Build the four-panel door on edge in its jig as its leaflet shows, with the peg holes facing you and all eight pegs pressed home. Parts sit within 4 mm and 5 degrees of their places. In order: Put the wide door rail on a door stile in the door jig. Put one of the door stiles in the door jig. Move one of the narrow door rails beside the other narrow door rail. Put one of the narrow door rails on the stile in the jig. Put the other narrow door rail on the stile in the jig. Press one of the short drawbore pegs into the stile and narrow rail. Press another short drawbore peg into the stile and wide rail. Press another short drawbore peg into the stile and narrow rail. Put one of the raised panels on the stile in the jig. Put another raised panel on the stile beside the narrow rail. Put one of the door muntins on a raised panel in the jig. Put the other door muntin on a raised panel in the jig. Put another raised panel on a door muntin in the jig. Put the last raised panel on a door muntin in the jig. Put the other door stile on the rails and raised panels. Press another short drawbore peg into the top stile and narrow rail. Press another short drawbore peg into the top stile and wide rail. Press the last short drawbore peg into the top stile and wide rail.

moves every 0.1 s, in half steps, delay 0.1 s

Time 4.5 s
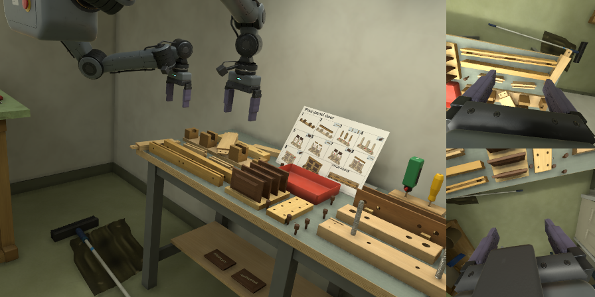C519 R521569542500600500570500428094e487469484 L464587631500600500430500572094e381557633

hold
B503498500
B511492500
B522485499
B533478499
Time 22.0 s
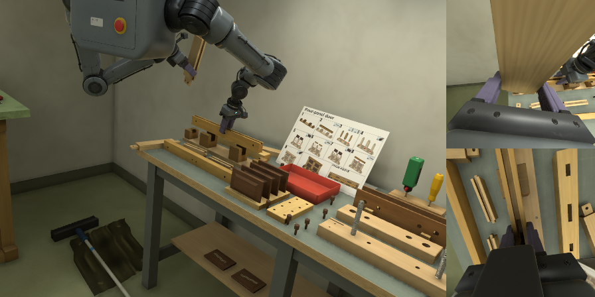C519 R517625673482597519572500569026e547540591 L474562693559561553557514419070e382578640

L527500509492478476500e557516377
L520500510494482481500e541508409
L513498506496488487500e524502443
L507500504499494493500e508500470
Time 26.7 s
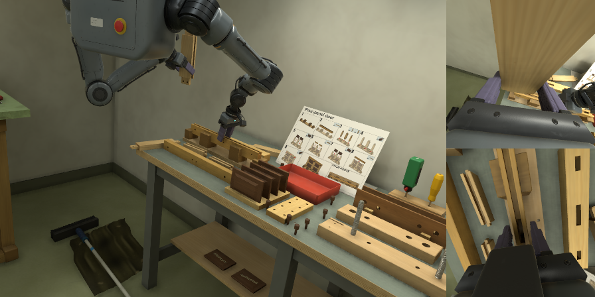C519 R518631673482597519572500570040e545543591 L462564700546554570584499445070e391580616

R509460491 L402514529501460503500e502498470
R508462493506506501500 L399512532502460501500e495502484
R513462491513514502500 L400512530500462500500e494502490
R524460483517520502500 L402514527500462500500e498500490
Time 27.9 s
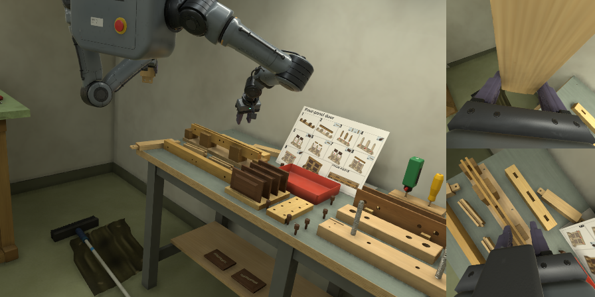C519 R538604659497580560595484526038e560529546 L420570712500554584600500500070e390580609

R546460471523528503500
R547460470523528503500 L500498500
R547458470524526501500
R547458468524526501500
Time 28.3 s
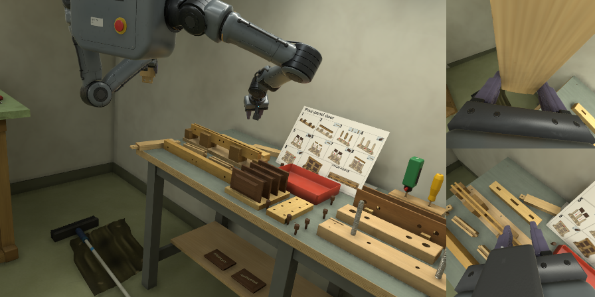C519 R549595652510568572598483502038e560519532 L420570712500554584600500500070e390580609

R547460470525528504500
R547460470525528504500
R547458468523528503500
R547458465523526503500
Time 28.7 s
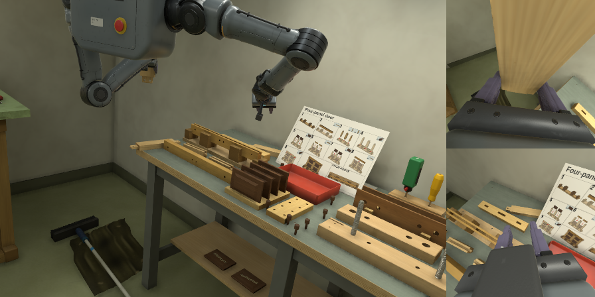C519 R559585645525555580597487478038e559509524 L420570712500554584600500500070e390580609

R548460466524528501500
R547460468524528501500
R546460467523528503500
R549458464523528503500
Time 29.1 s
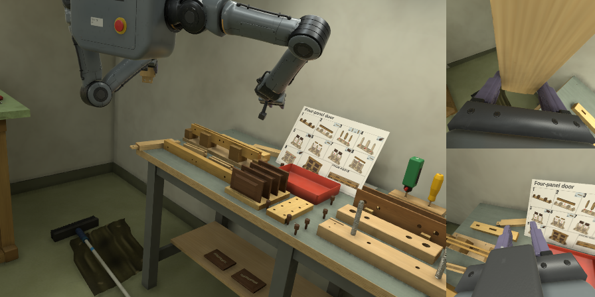C519 R569576637542541581590494457038e559502521 L420570712500554584600500500070e390580609

R549458464523528503500
R547460465524528501500
R547460463524528501500
R547460463523528503500
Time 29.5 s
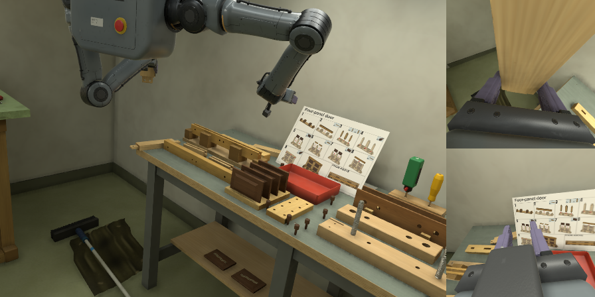C519 R580567628558528577579505439038e558498520 L420570712500554584600500500070e390580609

R547458463523528503500
R546460463524526501500
R545464464521526502500
R537470471517522502500
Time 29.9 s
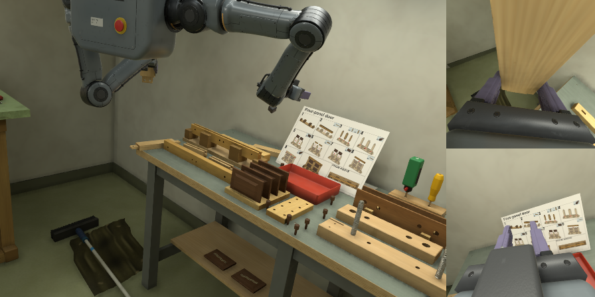C519 R590558620572517567565518426038e558497520 L420570712500554584600500500070e390580609

R526476479513516500500
R514486489509510500500
R504496497
R500500500
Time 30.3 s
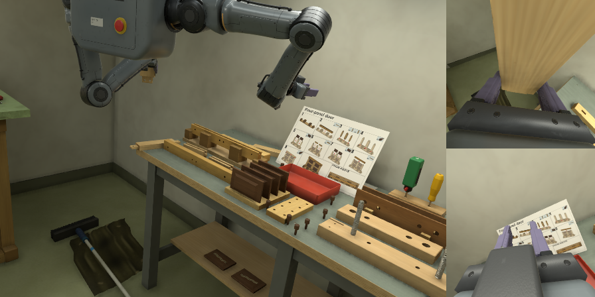C519 R594555617577512562558524422038e558498520 L420570712500554584600500500070e390580609

hold
B500500499
B500500494
B500500484
B500500473
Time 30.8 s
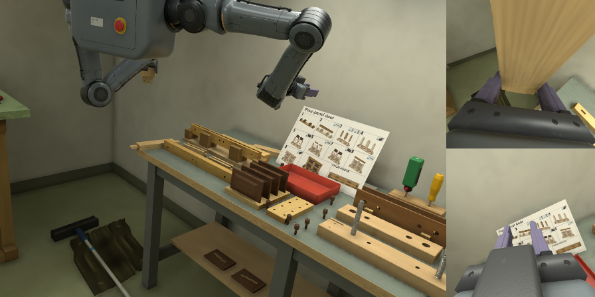C519 R594555615578512561557524422038e557498517 L422570712501554584600500499070e390580610

B500500462
B500500452
B500500444
B501500437
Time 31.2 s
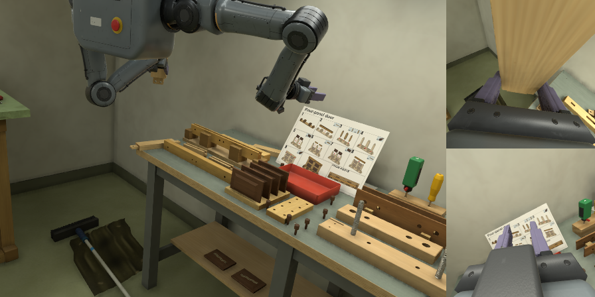C519 R597555592585512551547524415038e547498498 L439570712512554583599500486070e395580614

B501500431
B500500427
B500500425
B500500424
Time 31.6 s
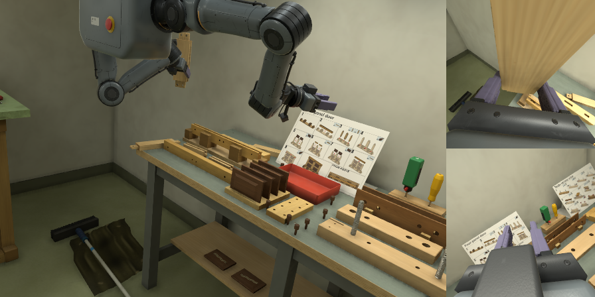C519 R597555554594512531528524407038e526498473 L468570705529554579594500465070e404580620

B500500424
B500500427
B500500432
B499500438
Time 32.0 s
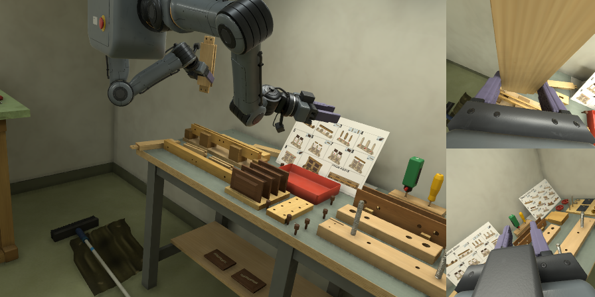C519 R586555515599512509506524403038e500498453 L495570691547554570583500444070e414580623

B499500445
B500500453
B500500462
B500500473
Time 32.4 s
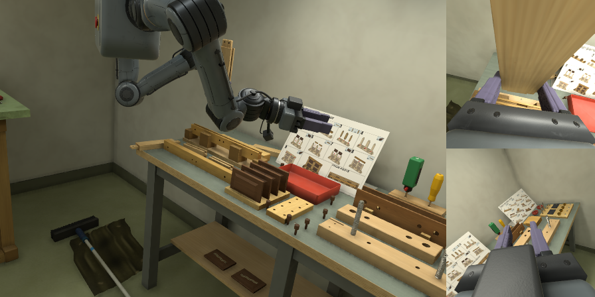C519 R574555490599512493490524403038e480498443 L513570678557554561573500432070e421580624

B500500485
hold
hold
hold
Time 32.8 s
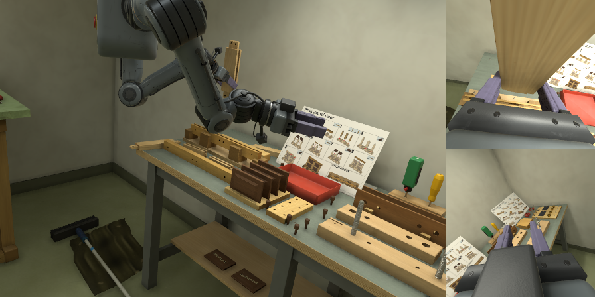C519 R570555484599512489486524404038e476498441 L516570675560554559570500429070e422580624

hold
hold
R500506500 L500504500
R500516500e500516500 L500516500e500516500
R500530500e500530500 L500530500e503534497
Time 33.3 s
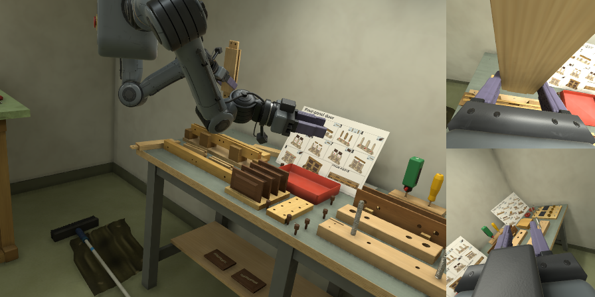C519 R570556484599512489486524404038e476500441 L516571675560554559570500429070e421581624

R500542500e500542500 L500542500e500542500
R500552500e500552500 L500550500e491542505
R500552500e500552500 L500550500e491542505
R500542500e500542500 L500540500e498542501
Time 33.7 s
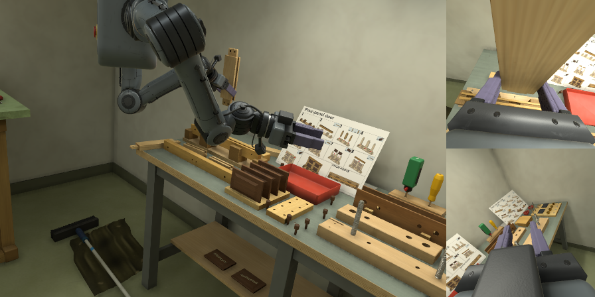C519 R570566484599512489486524404038e476511441 L516581675560554559570500429070e420591625

R500536500e500538500 L500536500e502540499
R500540500e500540500 L500540500e500540500
R500542500e500542500 L500542500e498540501
R500540500e500540500 L500540500e500540500
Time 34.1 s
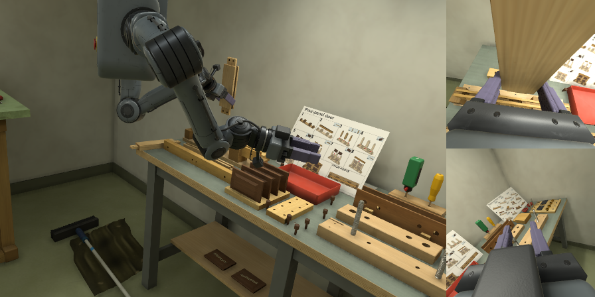C519 R570575484599512489486524404038e476520441 L516590675560554559570500429070e420600625

R500538500e500538500 L500536500e504540499
R500538500e500536500 L500534500e506540498
R500530500e500530500 L500528500e511538494
R500516500e499516498 L500516500e510526492
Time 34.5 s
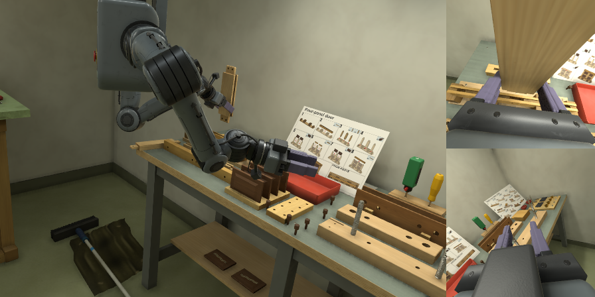C519 R570584484599512489486524404038e476527441 L516599675560554559570500429070e421609624

hold
hold
hold
hold
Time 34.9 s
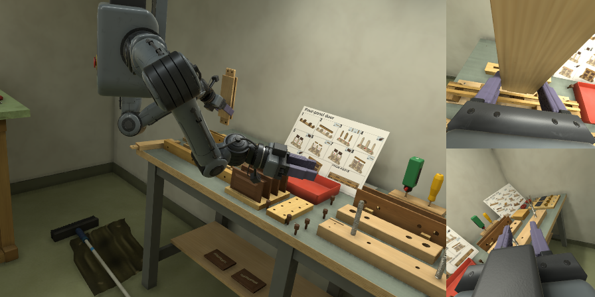C519 R570585484599512489486524404038e476528441 L516600675560554559570500429070e422610624

hold
E507498
E529494
E560486
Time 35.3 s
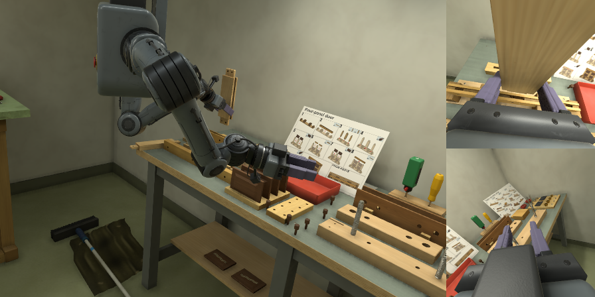C519 R570585484599512489486524404038e476528441 L516600675560554559570500429070e422610624

E593479
E620473
E636470
E638469
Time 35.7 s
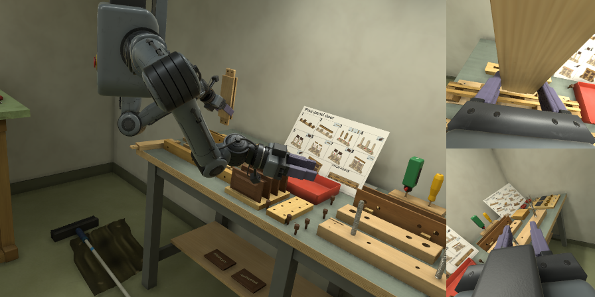C519 R570585484599512489486524404038e476528441 L516600675560554559570500429070e422610624

E627471
E604476
E571484
hold
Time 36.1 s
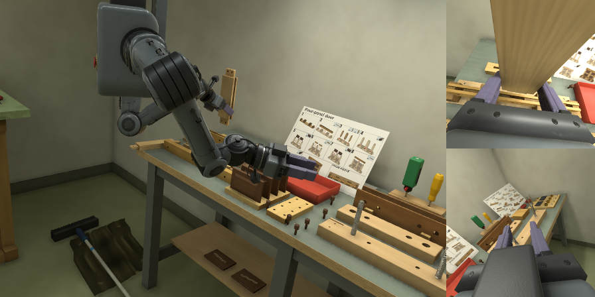C519 R570585484599512489486524404038e476528441 L516600675560554559570500429070e422610624

hold
hold
hold
hold
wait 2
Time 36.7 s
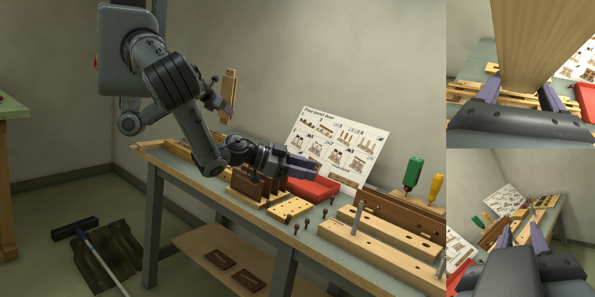C519 R570585484599512489486524404038e476528441 L516600675560554559570500429070e422610624

L508530494e476502497
L513558488500502500500e456500496
L506560490e453502504
L501544496e464502513
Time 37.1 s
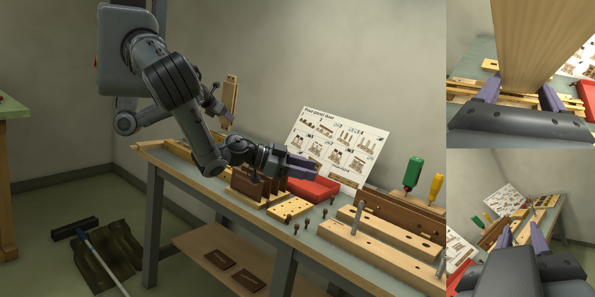C519 R570585484599512489486524404038e476528441 L518609673560554559570500428070e415611624

L500524500
hold
hold
hold
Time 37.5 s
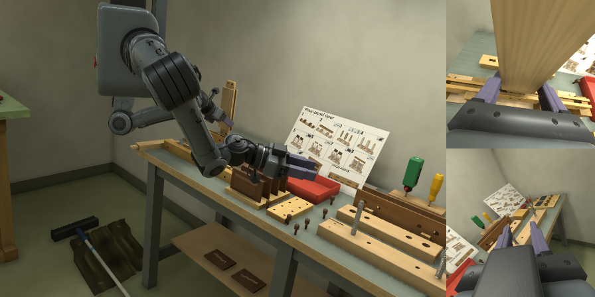C519 R570585484599512489486524404038e476528441 L518613673560554558570500428070e412611625

hold
hold
L501498501
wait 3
L500502500
L499506501
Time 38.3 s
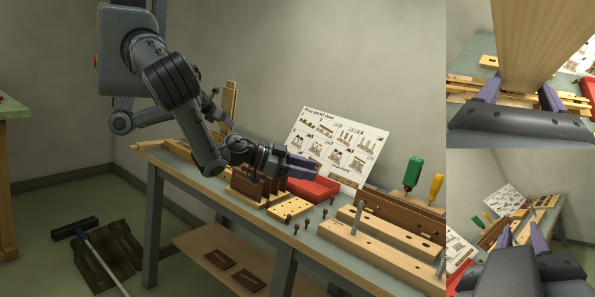C519 R570585484599512489486524404038e476528441 L518612673560554558570500428070e412611625

L499510501
L499510501
L500510500
L500510500
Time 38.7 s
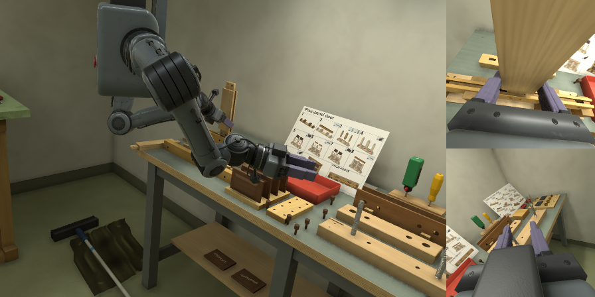C519 R570585484599512489486524404038e476528441 L518615673560554558570500428070e411611626

L500512500
L500510500
L500510500
L500510500
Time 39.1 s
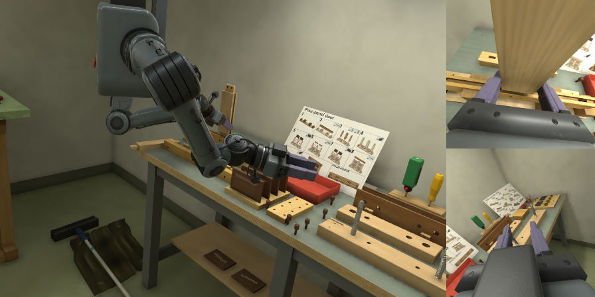C519 R570585484599512489486524404038e476528441 L518617673560554558570500428070e409611627

L501510501
L501510501
L500510500
L500508500
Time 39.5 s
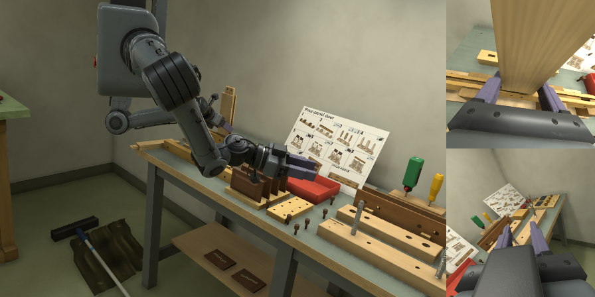C519 R570585484599512489486524404038e476528441 L518620673560554558570500428070e408611628

L500510500
L500510500
L500510500
L500510500
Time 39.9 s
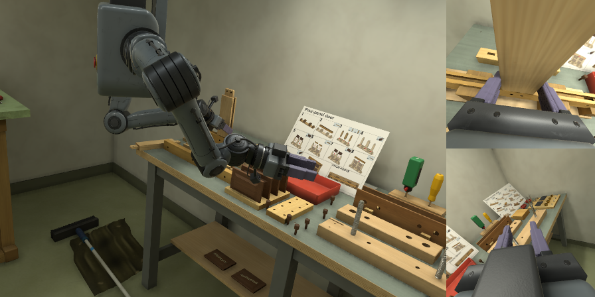C519 R570585484599512489486524404038e476528441 L518622673560554558570500428070e406611629

L500508500
hold
hold
L500504500499500501514
R500500500 L499500499500500500512
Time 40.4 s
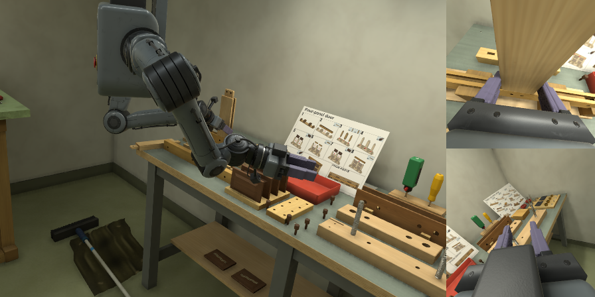C519 R570585484599512489486524404038e476528441 L518622673561554559570500428070e406611628

L488490489e493498499
L478480480
L471478472
L471478469499500501473
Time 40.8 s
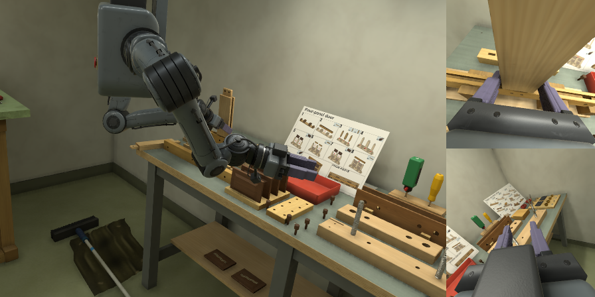C519 R570585484599512489486524404038e476528441 L515619671561553559570500428082e404610626

L479478476
L482482481
L488490489
hold
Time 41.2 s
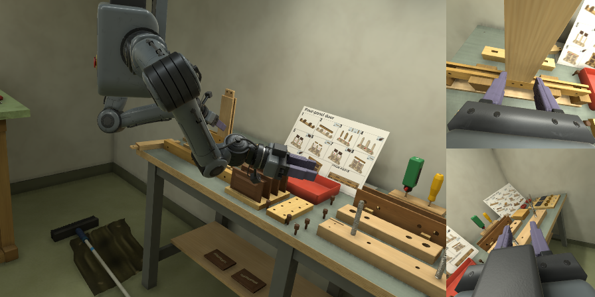C519 R570585484599512489486524404038e476528441 L510615666560554559570500428054e402609621

hold
hold
hold
B496505496
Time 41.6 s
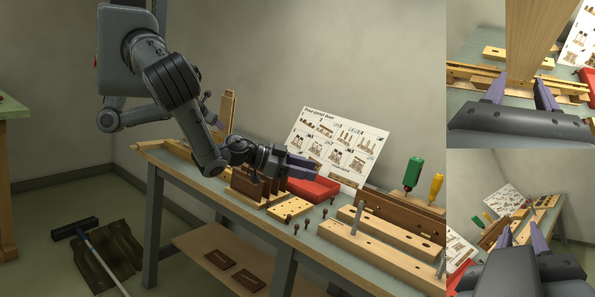C519 R570585484599512489486524404038e476528441 L510615665560554559570500428054e402609621

B490513488
B483522479
B476530472
B471537465
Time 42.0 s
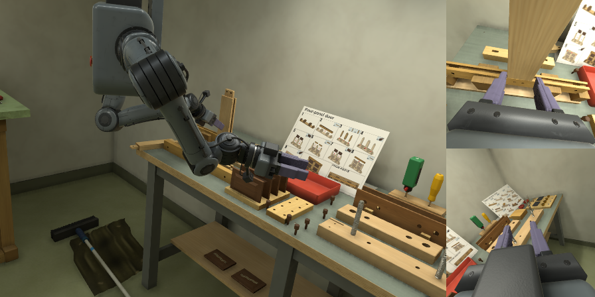C519 R559585482598512484482524405038e459528445 L507615666563554556566500425054e395609629

B467543460
B464548456
B462550453
B461551452
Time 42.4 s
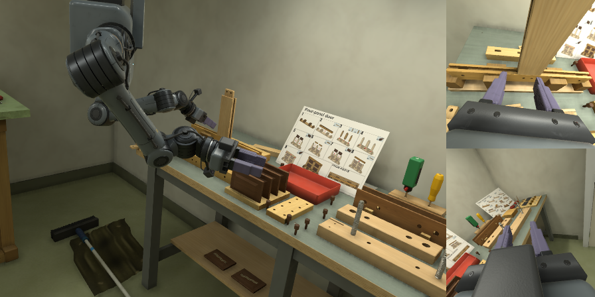C519 R526585481595512472470524408038e420528457 L498615670570554548556500417054e382609648

B462550453
B464548455
B466545458
B470539464
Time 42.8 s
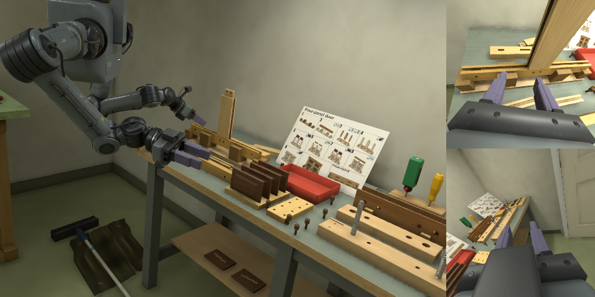C519 R489585485590512458457524413038e382528476 L488615676576554537544500410054e371609670

B475532470
B481524477
B488516485
B495507493
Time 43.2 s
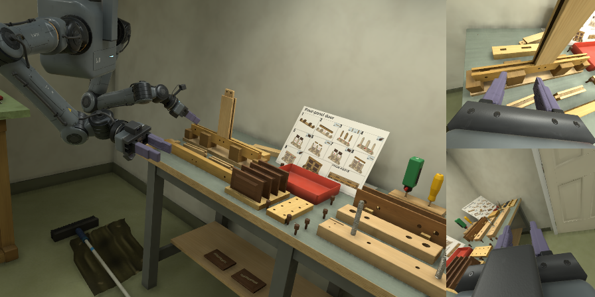C519 R467585490586513451449524417038e363528488 L483615680579554530536500407054e366609683

hold
hold
hold
hold
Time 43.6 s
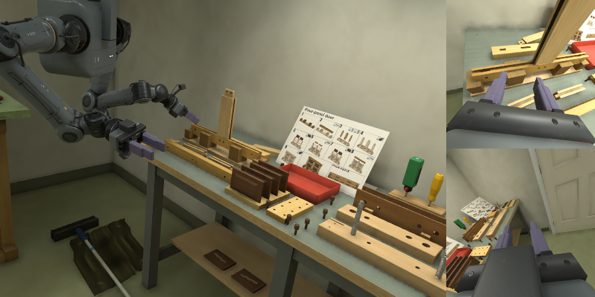C519 R466585489586512450449524417038e363528488 L483615680579554530535500406054e366609683

hold
hold
L517496518509506499500
L538492538516512497500
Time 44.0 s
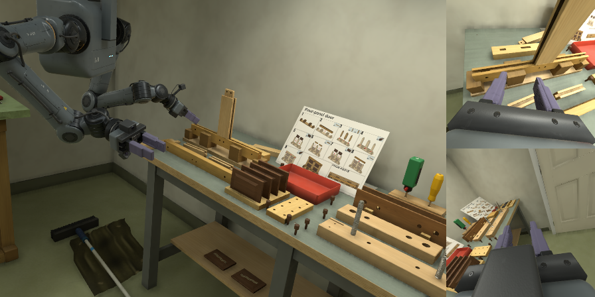C519 R466585489586512450449524417038e363528488 L484615680579554530535501406054e367609685

L557488557521516499500
L569486567525520502500
L572486570523520506500e557506584
L572488570520518509500e559500582
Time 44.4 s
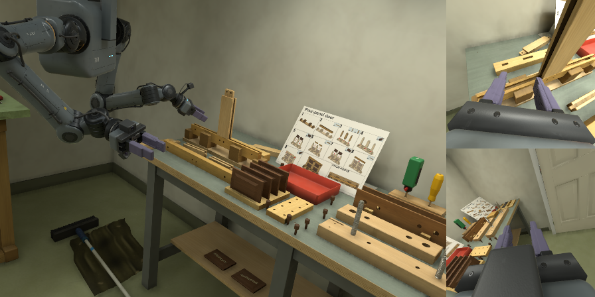C519 R466585490586512450449524417038e363528488 L497613693583549528522517404054e378611700

L574490568515518513500
L576490565510518516500e551496536
L578492559507518517500e554504471
L580496551503516518500e572506414
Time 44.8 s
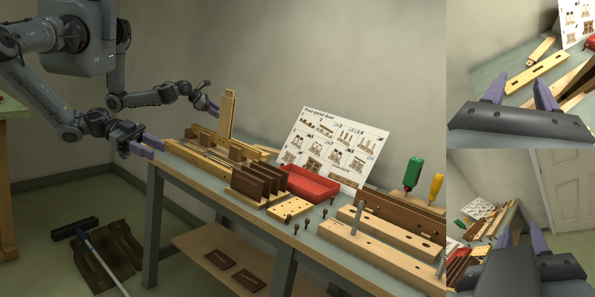C519 R466585490586512450449524417038e363528488 L514610708581554522507529405054e391611706

L585500536498518518500e597494403
L589506517494520519500
L587516484490522518500
L580528455486522517500
